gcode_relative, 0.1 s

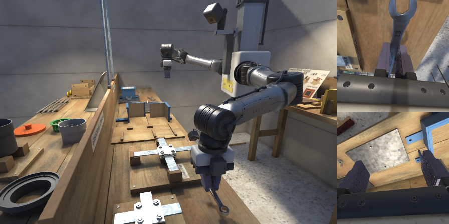R 483 -84 264, 0 0 -100, 0 100 0, 94. L 358 791 73, -1 0 -100, -98 -18 1, 13. Base. Camera 462 1196 394, 1 -96 -29, -100 -1 0

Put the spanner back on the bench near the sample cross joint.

T2 G91 G1 X-0.1 Y7.7 Z-8.4 A-0.1 B0.1 C8.8 S0.0
